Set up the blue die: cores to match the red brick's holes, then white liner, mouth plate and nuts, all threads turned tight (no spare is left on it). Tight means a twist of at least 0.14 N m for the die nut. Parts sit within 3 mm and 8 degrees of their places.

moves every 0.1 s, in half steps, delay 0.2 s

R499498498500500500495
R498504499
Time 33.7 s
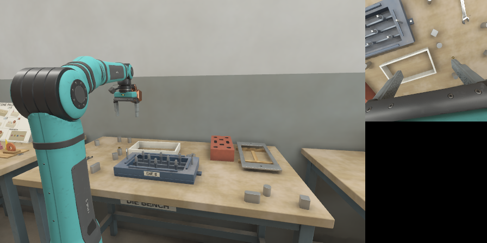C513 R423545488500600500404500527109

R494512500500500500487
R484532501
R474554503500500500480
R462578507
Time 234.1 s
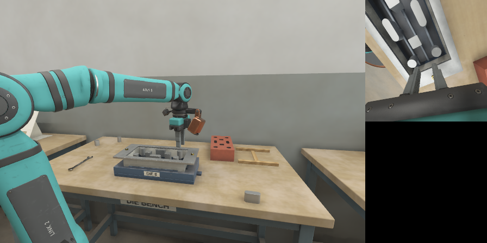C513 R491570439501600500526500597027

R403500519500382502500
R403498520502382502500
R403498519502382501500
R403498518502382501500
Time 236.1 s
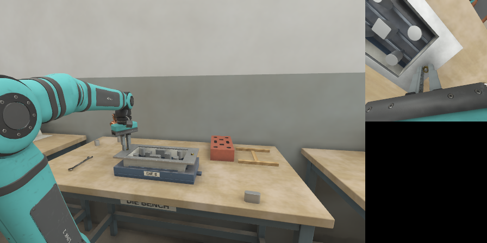C513 R430579452500600500430500428012

hold
R499502499500516500500
R500502500500530500500
R499502499500538500500
R499502499500538500500
R498502499500538500500
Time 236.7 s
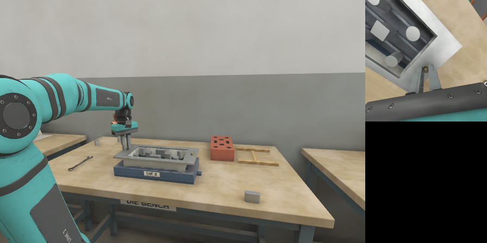C513 R430579452500600500423500436012

R498502499500538500500
R498502499500536500500
R498502499500536500500
R498502499500536500500
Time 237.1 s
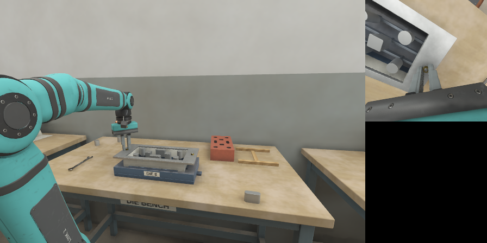C513 R430579452500600500410500457012

R498502499500538500500
R499502497500536500500
R499502498500536500500
R499502498500536500500
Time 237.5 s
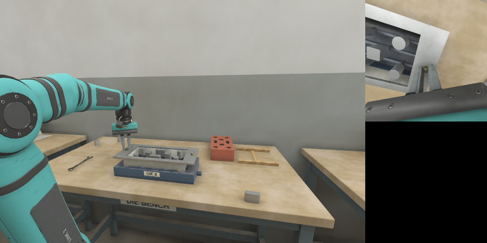C513 R430580452500600500403500474012

R498502498500538500500
R498502498500538500500
R498502498500538500500
R498502498500536500500
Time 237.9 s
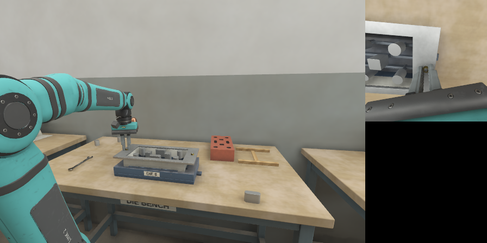C513 R430580452500600500400500499012

R498502498500536500500
R500502498500536500500
R500502498500536500500
R500502498500526500500
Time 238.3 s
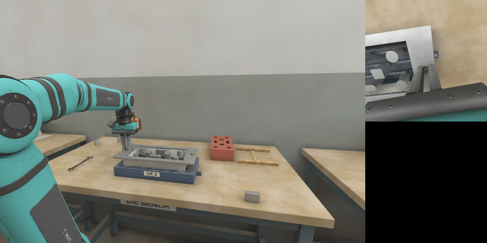C513 R431580452500600500402500520012

hold
hold
hold
R497502499500514500500
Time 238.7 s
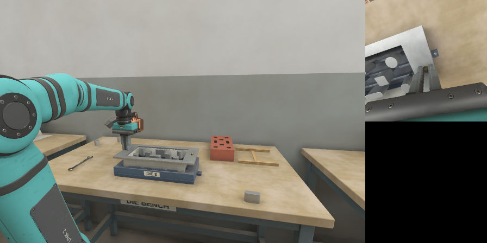C513 R431580452500600500405500530012

R499502498500526500500
R499502498500534500500
R499502498500538500500
R499502498500538500500
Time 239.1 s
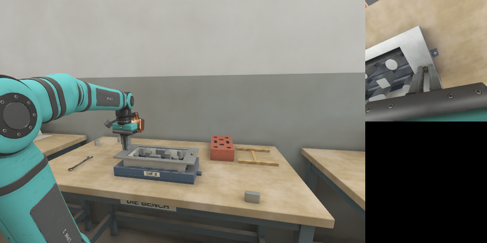C513 R431580452500600500410500543012

R499502498500538500500
R499502498500538500500
R499502498500536500500
R499502498500526500500
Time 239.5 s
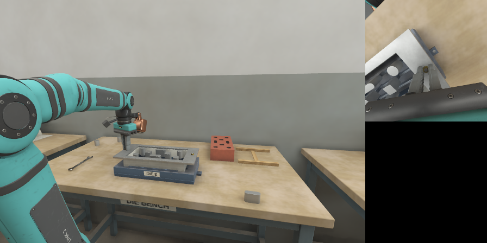C513 R431580452500600500419500559012

hold
hold
hold
R499502499500514500500
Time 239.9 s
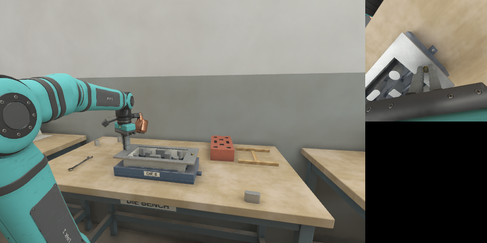C513 R431580452500600500426500567012

R499502499500526500500
R499502499500536500500
R499502499500540500500
R499502499500540500500
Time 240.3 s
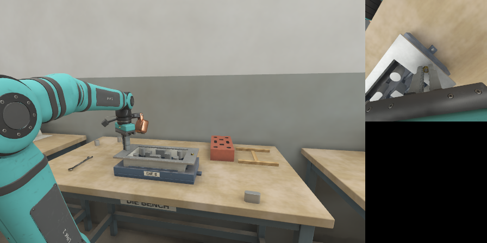C513 R431580452500600500436500577012

R498502499500538500500
R498502499500538500500
R498502499500536500500
R498502499500528500500
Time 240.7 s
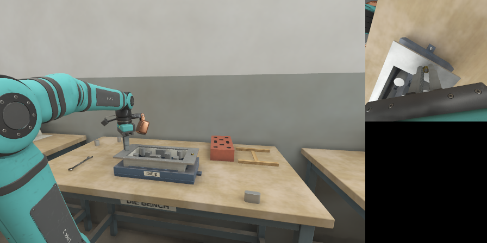C513 R431580452500600500451500587013

hold
hold
hold
R498500499500516500500
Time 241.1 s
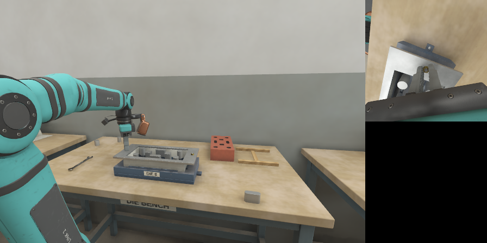C513 R431580452500600500461500592012

R498502499500528500500
R498502499500536500500
R498502499500538500500
R498502499500540500500
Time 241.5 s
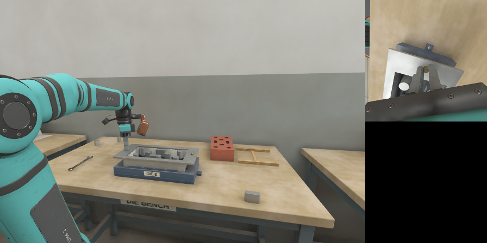C513 R430580452500600500471500596013

R500502500500540500500
R500502500500540500500
R500502500500536500500
R500502500500528500500
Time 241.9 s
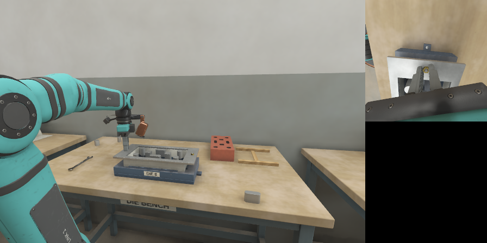C513 R430580452500600500493500600013

hold
hold
hold
R500500500500502500513
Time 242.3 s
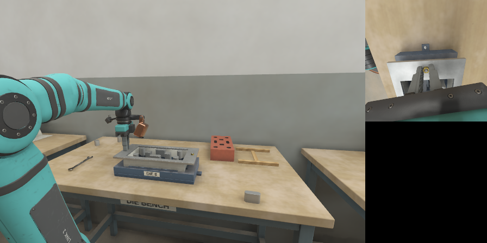C513 R430580452500600500504500600014

hold
hold
hold
hold
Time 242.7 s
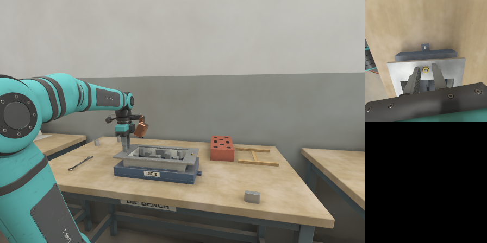C513 R430580452500600500505500600026

R500490498
R500478498500500500518
R500452498
R500428498500500500537
R500408498
R500400498500500500536
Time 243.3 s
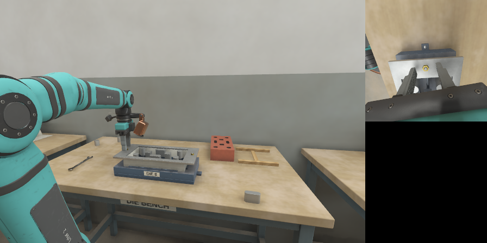C513 R430573452500600500505500600066

R500402498
R500410498500500500512
R500430498
R500452498
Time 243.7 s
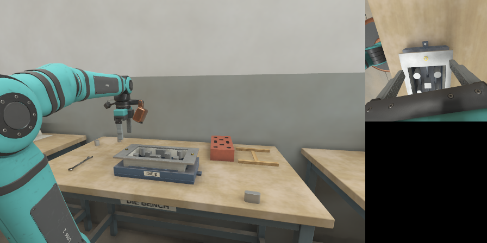C513 R430556452500600500505500600110

R498474498
hold
hold
hold
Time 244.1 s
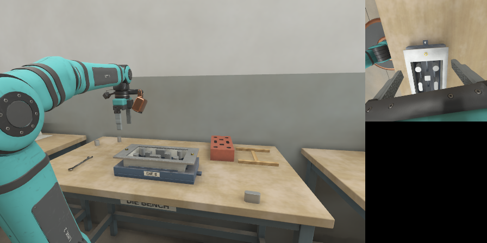C513 R430550452500600500505500600110

hold
hold
hold
hold
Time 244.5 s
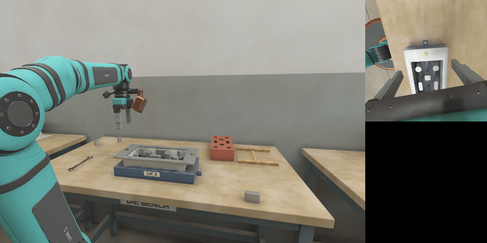C513 R430550452500600500505500600110

hold
hold
hold
hold
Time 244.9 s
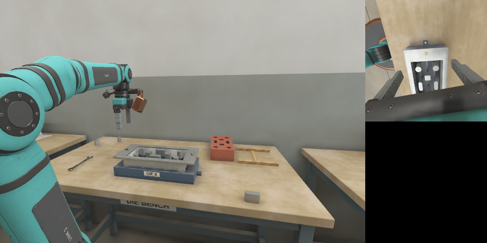C513 R430550452500600500505500600110

done
